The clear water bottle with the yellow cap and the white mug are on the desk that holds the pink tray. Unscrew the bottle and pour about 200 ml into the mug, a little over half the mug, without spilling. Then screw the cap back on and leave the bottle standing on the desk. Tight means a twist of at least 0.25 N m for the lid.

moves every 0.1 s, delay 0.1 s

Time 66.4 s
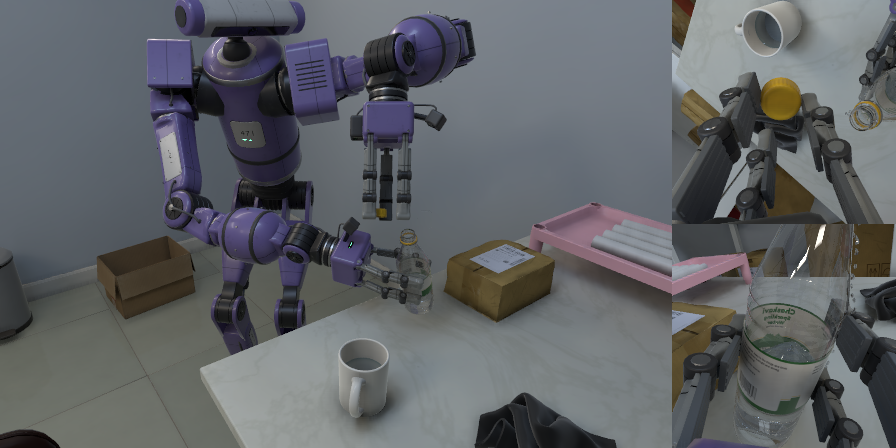C524 R539615443593511464463536414056e409608507 L521570424498591458506542591029e563513521

R514499532485491507500e496496493 L535500548514485504500
R511502527486492508500e497494492 L535503548514485504500
R509504522487492508500e498493492 L536506548514484503500
R505508514489494507500e498491490 L534510546516482502500e508504523
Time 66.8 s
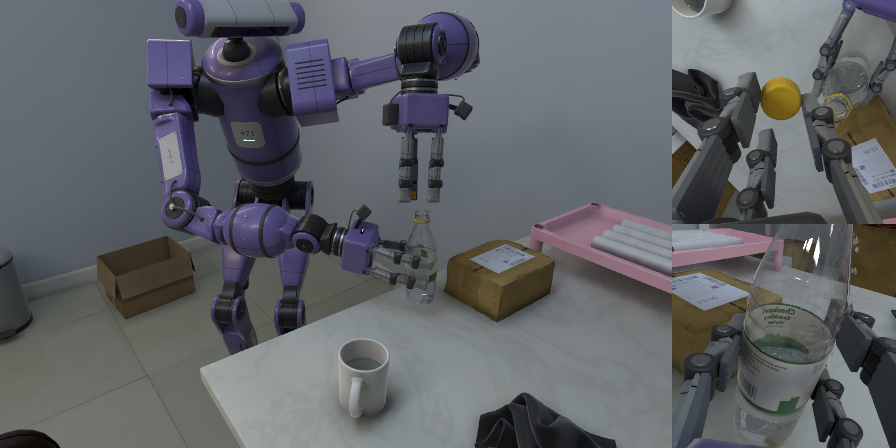C524 R544615456595514473471512405056e408608506 L537571444499597476482523596029e570518534

R502511507492496505500e498491490 L530515542517481501500
R500512502496498503500 L520518528514484500500
R500509500 L510520514510489500500
R500505499 L504517506505494500500
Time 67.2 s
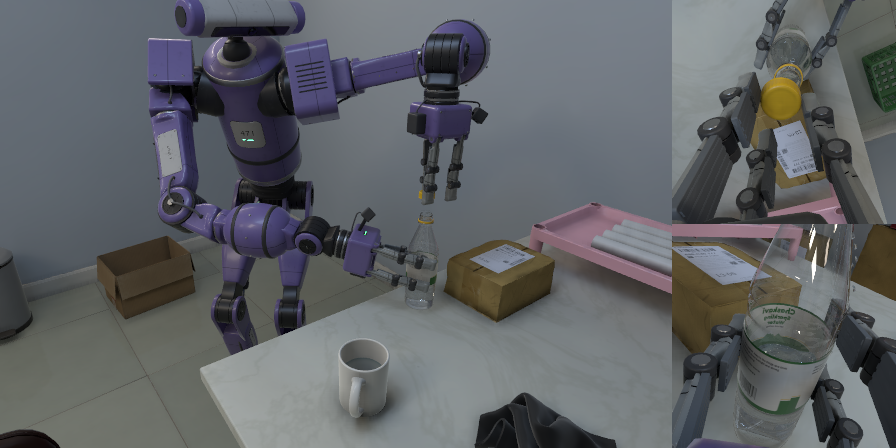C524 R546620459595518476476500403056e407605503 L547577459500600497458503591029e573519542

L501513502
L500507501
hold
R500501500500500500500 L500500500
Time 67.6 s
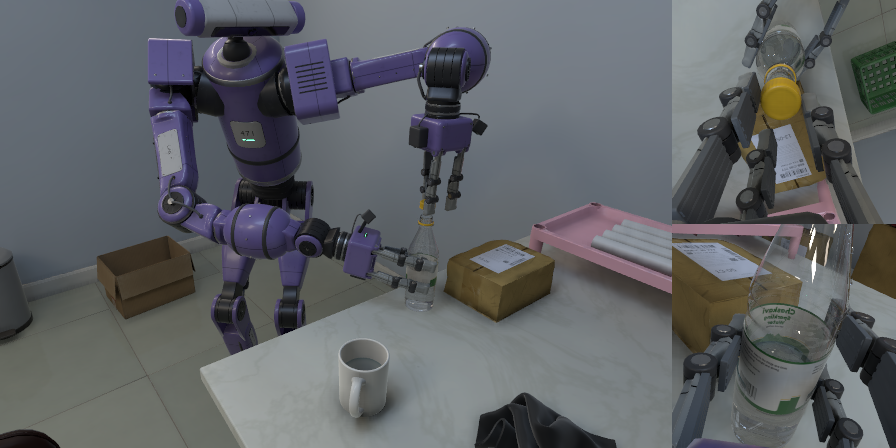C524 R546620458595517476476500403056e408605502 L548582460500600500455500589029e573519541

hold
hold
L500503499
L500506499
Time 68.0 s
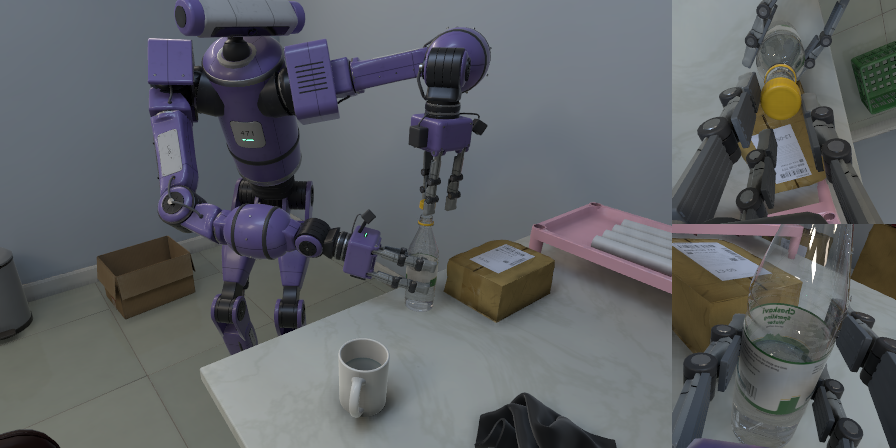C524 R546620459595517476476500403056e408605502 L548582460500600500455500589029e573519541

L500508499
L500508499
L500508500
L500507500
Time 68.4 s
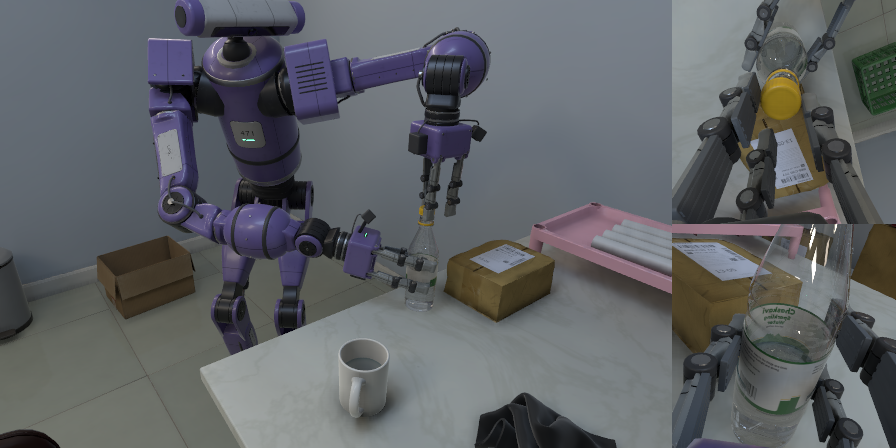C524 R546620459595517476476500403056e408605503 L548585460500600500455500589029e573519541

L500505500
L500503500
hold
hold
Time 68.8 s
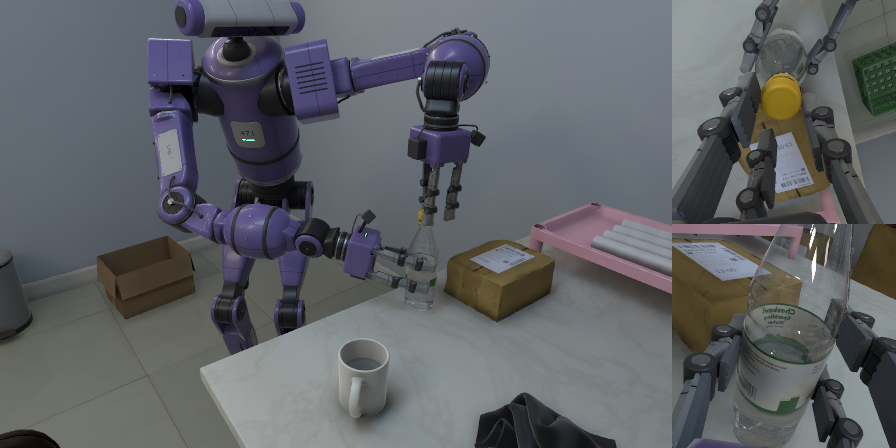C524 R546620459595517476476500403056e408605503 L548587460500600500455500589029e573519541

hold
L500502499
L501504499
L501503499500504500500
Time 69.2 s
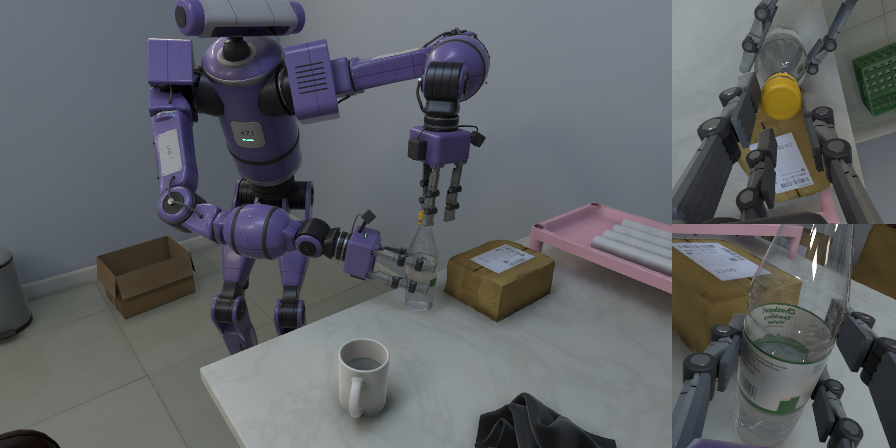C524 R546620458596517476476500403056e408605502 L548588460500600500455500589029e573519541

L501502498500508500500
L501502498499513500500
L501502497499518500500
L501502496499524500500
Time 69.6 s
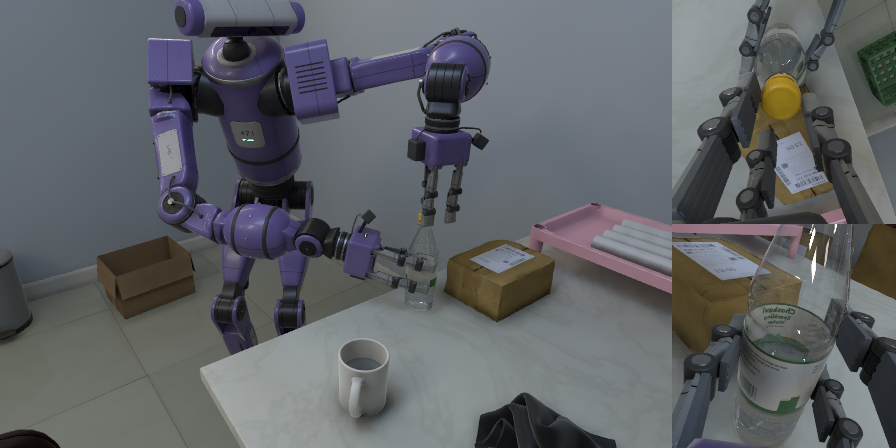C524 R546620458595518476475500403056e408605503 L548588460500600500469500595029e573519540

L500502495499530500500
L500502495499537500500
L499502494499543500500
L498502494499546500500
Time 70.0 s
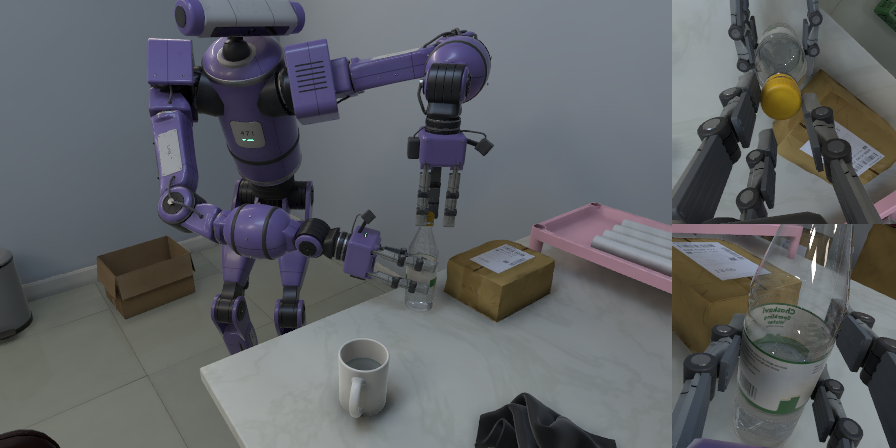C524 R546620458595517476475500403056e408605503 L548588458500600501517500598029e572519538

L497502494499547500500
L497502495499547500500
L496502495499546501500e498497497
L495502496500546501500e498496497
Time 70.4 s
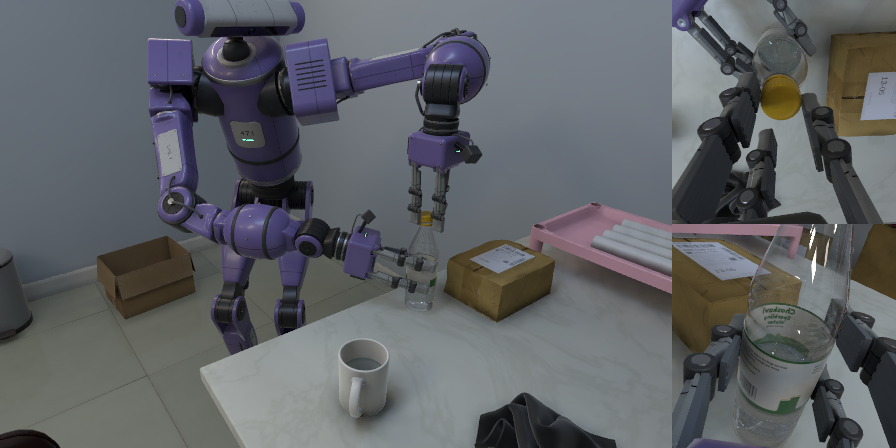C524 R546620458595517476475500403056e408605503 L547588456500600500577500564029e572519536

L495502497500547500500e498498496
L494502498499547501500
L495502499500546501500
L495502500500546501500
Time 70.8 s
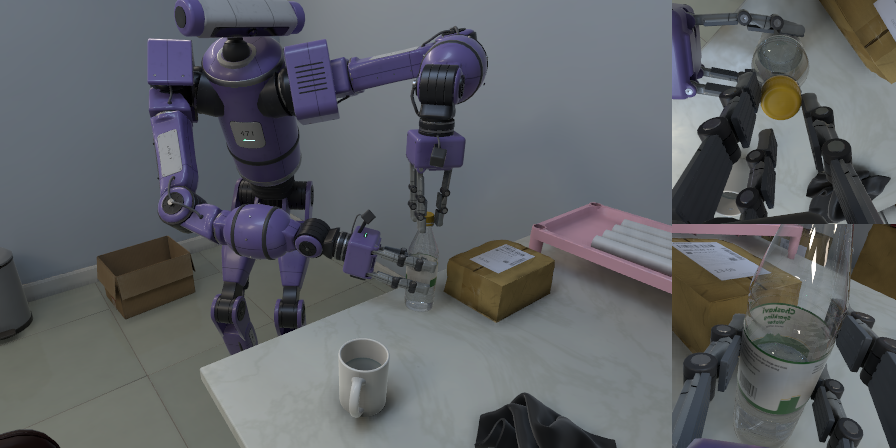C524 R546620458595517476475500403056e408605503 L545588455500600500600500500029e571518535

L494502501500546501500
L495502502500547501500
L495502503500547501500
L496502504500546501500
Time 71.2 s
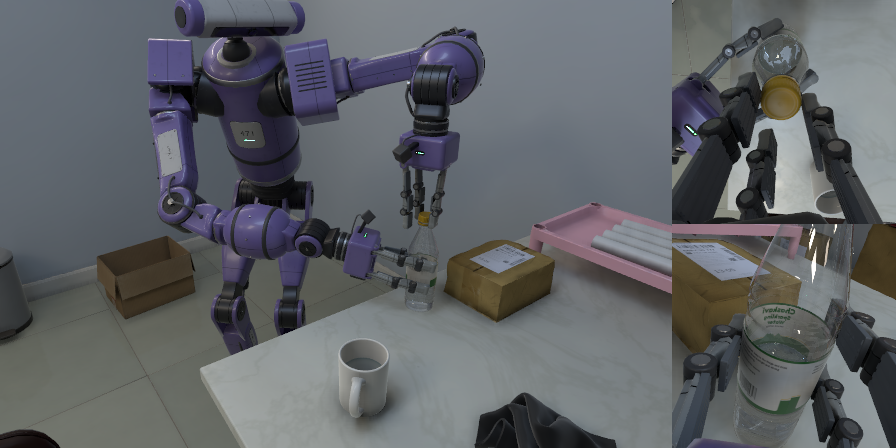C524 R546620458595517476475500403056e408605502 L542589456500600500577500436029e571519534

L497502505500546501500
L498502505500547501500e501499504
L499502505500547500500e501498504
L500502505500546500500
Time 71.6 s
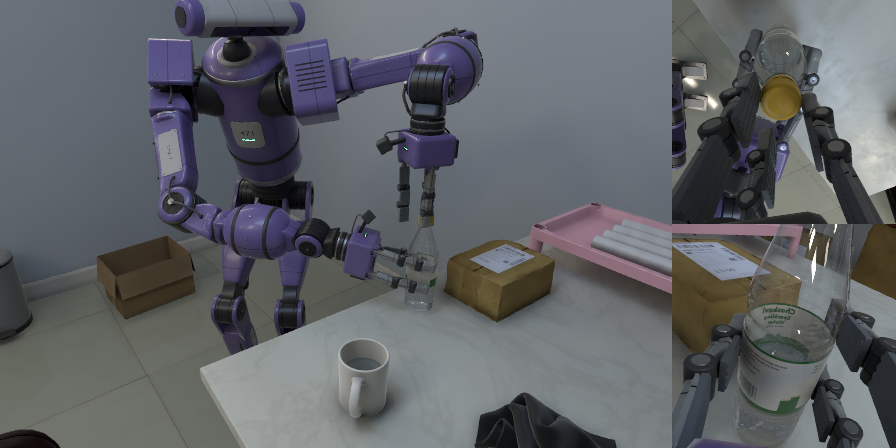C524 R546620458595517476475500403056e408605502 L541589458500600500518500402029e571519536

L501502505500546500500
L502502505500547500500
L502502505500546500500
L503502504500541500500
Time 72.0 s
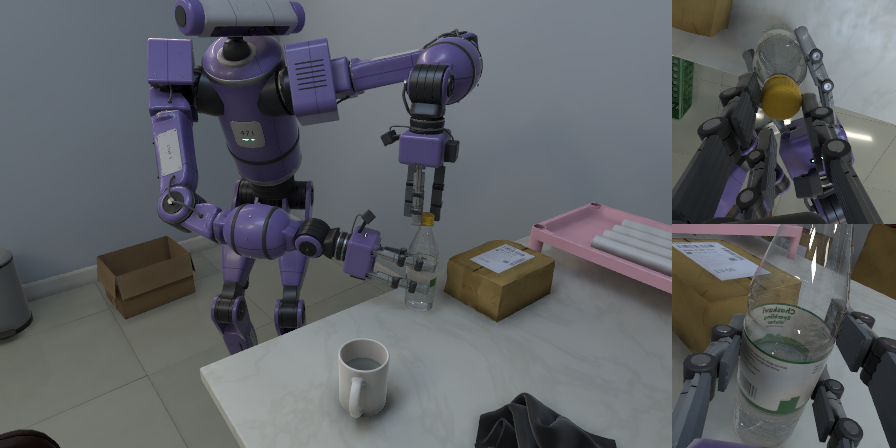C524 R546620458595517476475500403056e408605502 L541589460500600499451500413029e572520538

L503502503500535500500
L503502502500528500500e500499502
L502502501500523500500
L502502501500519499500
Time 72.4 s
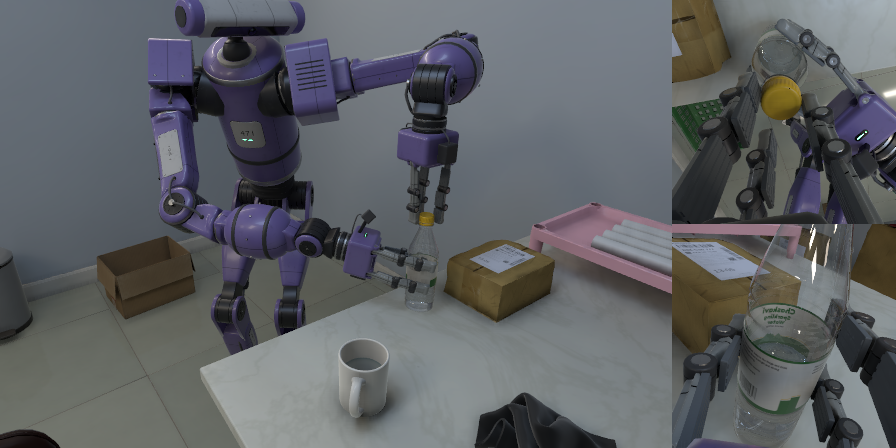C524 R546620458595517475475500403056e408606503 L543589461500600500419499441029e573521540

L501502500500515499500
L501502500500509500500
hold
hold
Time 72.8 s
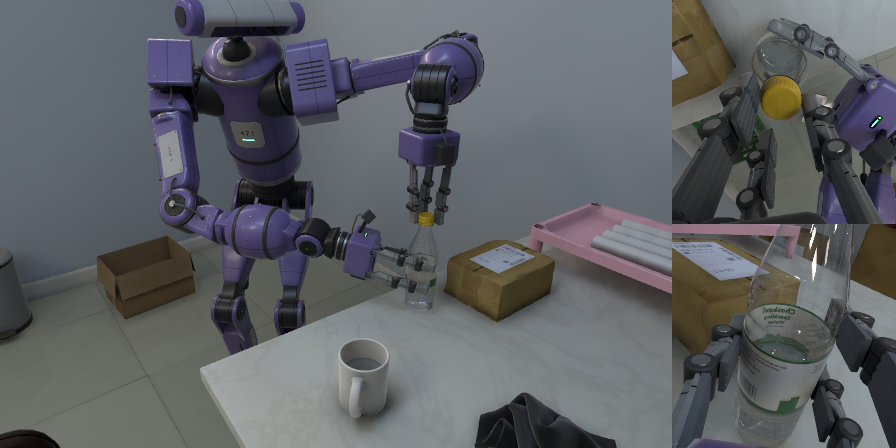C524 R546620458595517475474500403056e408607504 L543589462500600500409500458029e573521541

hold
R500501501500498500532 L500502500500502500531
hold
hold
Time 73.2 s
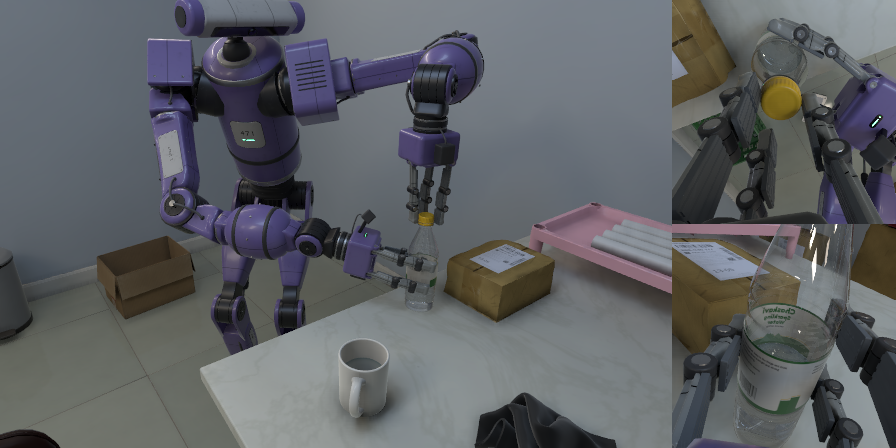C524 R546620458595517475474500403056e408606504 L543589462500600500409499459029e573521541

hold
hold
hold
hold
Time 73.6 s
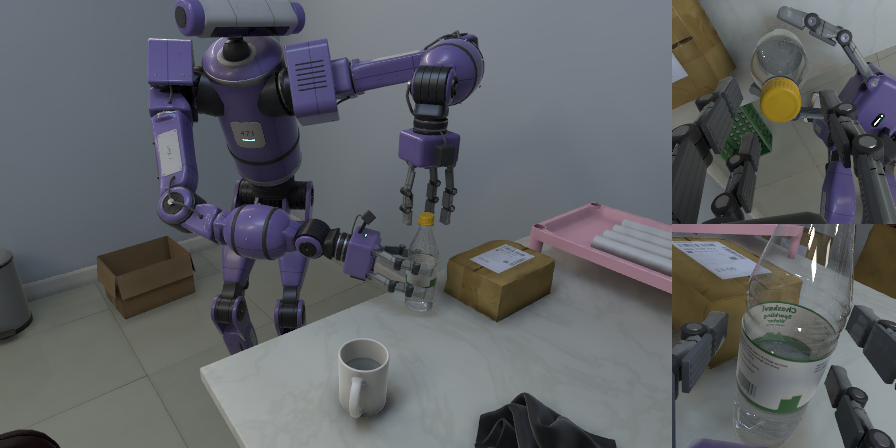C524 R546621459596517476476500403088e408605502 L543589462500600500408500460060e573521541

hold
R499500500 L500498500
R497500501 L500491500
R493500502 L499482501500499499500
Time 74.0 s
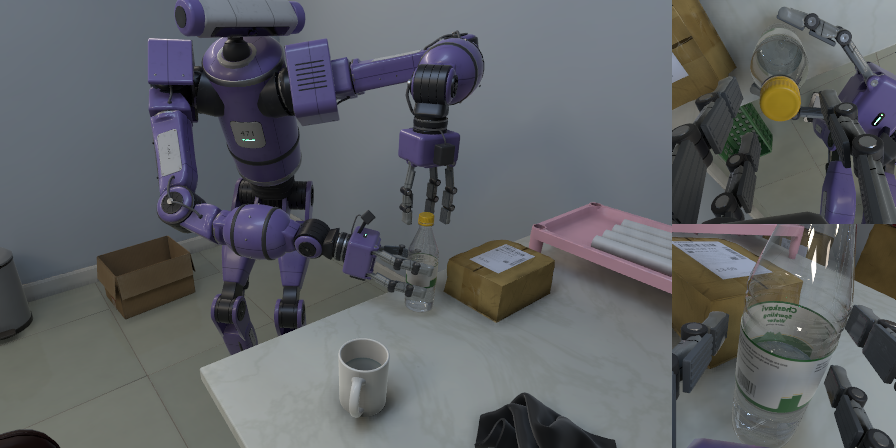C524 R545621459596517476476500403088e407605502 L543589462500600500408500460060e573521541

R486499504 L498470503498498499500
R481499505 L497462506495496498500
R478498506 L496466508489492497500e505504520
R478497506 L495476508484489496500e506508525
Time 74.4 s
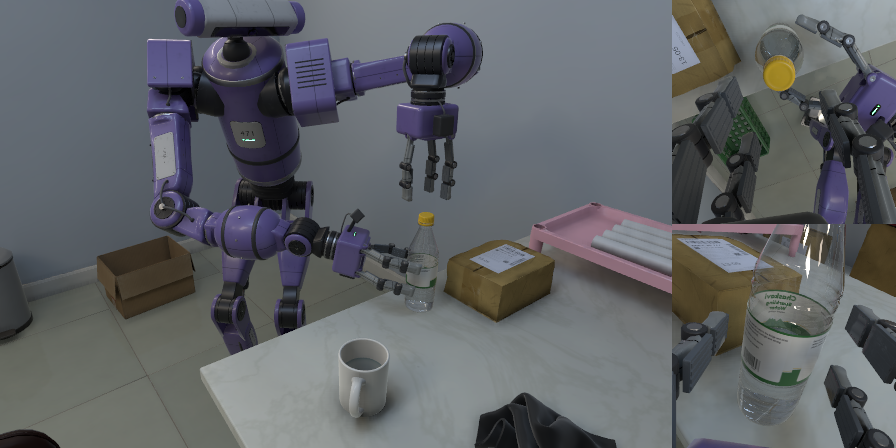C524 R539621460596518476476500403088e402608504 L542575463502600493410499455060e574522543

R478496506 L496483508482487495500e506512526
R479495505 L496486507482487495500e505512524
R478495506 L495489508482487495500e503510521
R479494505 L494489509482487495500
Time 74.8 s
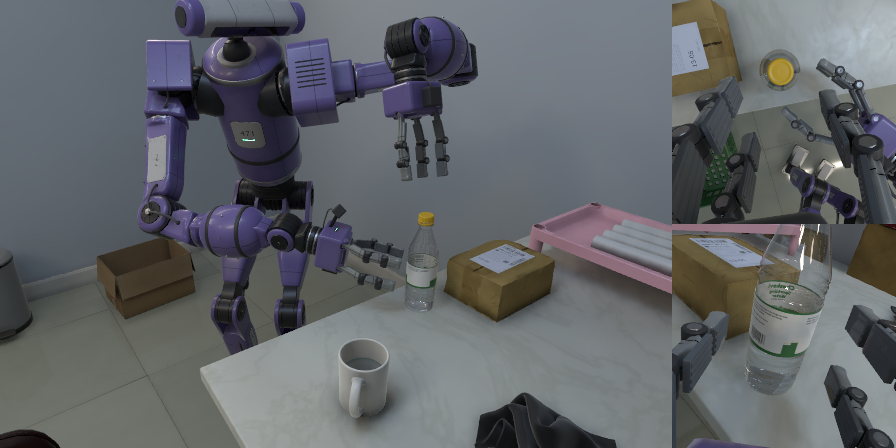C524 R529619463595518476476500403088e392612508 L540567467514594468420491440060e577526555

R481493505 L494490511484488495500
R485493504 L494492512487490496500
R490496503 L494494511491494498500
R495497501 L495496509496497499500
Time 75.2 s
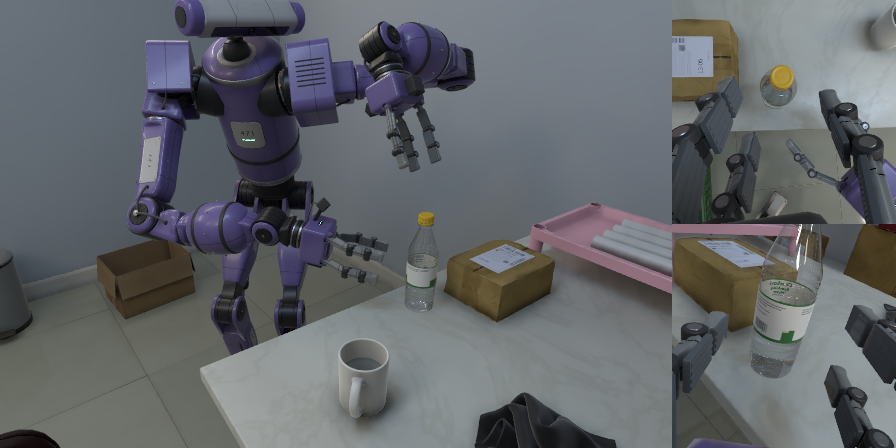C524 R521616465596517476476500403088e385614510 L537563472527583451430481431060e577530562

R498499500 L498499505
R499499500
hold
L500500500500500500500
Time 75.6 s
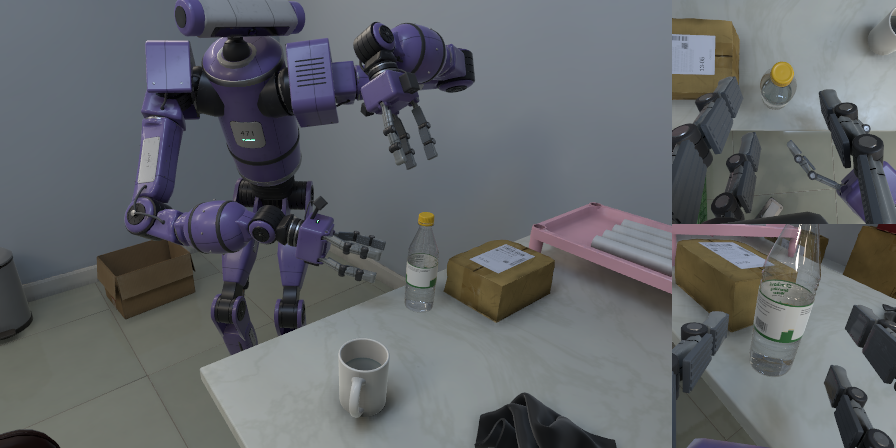C524 R520615465596517476476500403088e383614510 L537563474528582450431481430060e577531563

hold
hold
hold
hold
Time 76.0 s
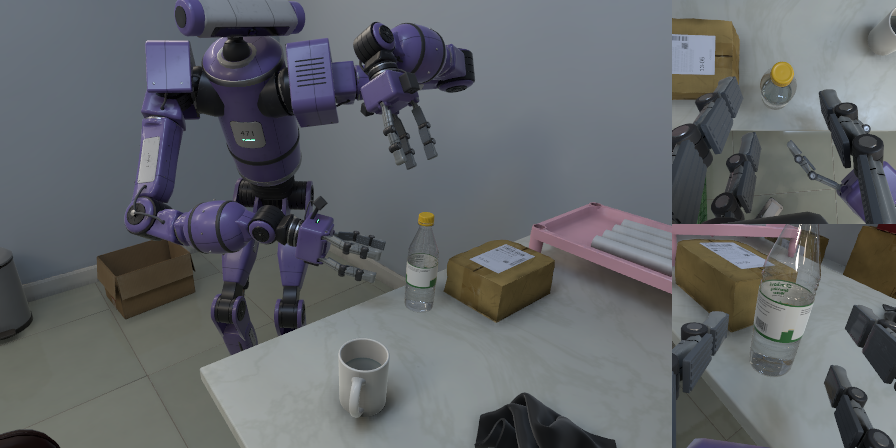C524 R520615465596517476476500403088e383614510 L537563474528582450431481430060e578531563

hold
hold
hold
hold
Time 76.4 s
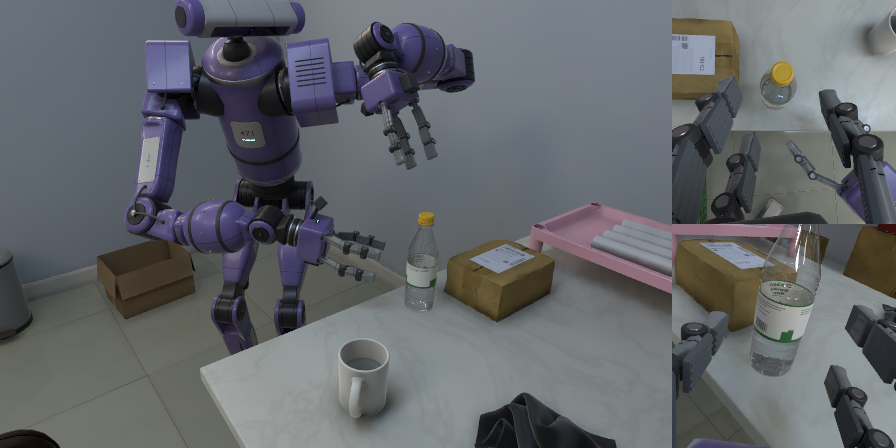C524 R520615465596517476476500403088e383614510 L537563474528582450431481430060e578531563

hold
hold
hold
hold
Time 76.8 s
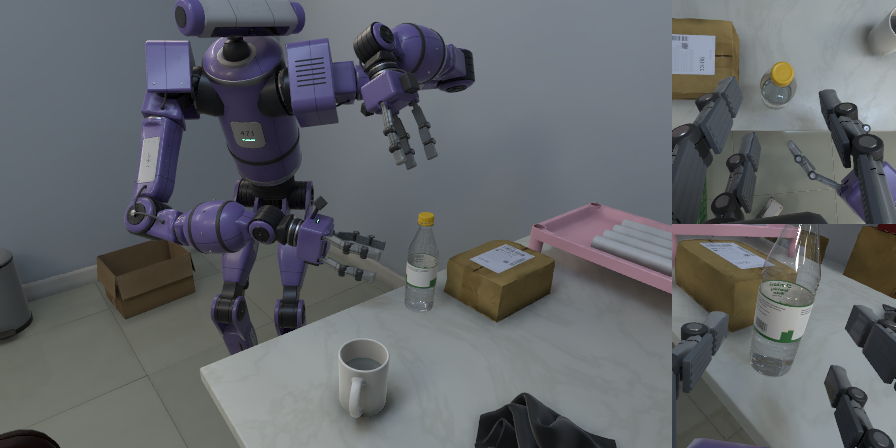C524 R520615465596517476476500403088e383614510 L537563474528582450431481430060e578531563

done
